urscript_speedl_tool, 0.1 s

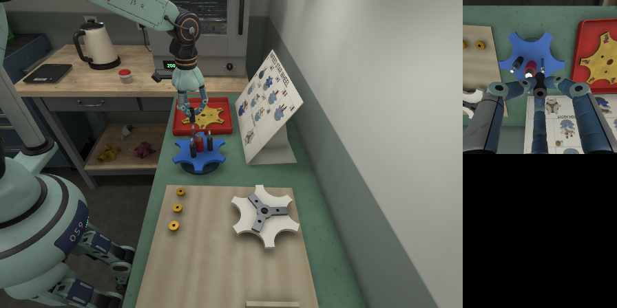R -118 431 641, 0 100 -1, 46 1 89, 14, tips 0 -14 146, 13 8 146, -14 8 146. Base. Camera 631, 2 70 72, 100 -3 0

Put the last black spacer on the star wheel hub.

speedl(in_tool([0.006, 0.007, 0.041, 0.00, 0.00, 0.00]), a=5)
rq_move(255)
set_thumb([0.000, 0.000, 0.000])
set_index([0.000, 0.000, 0.000])
set_middle([0.000, 0.000, 0.000])
set_base([0.000, 0.000, 0.00])
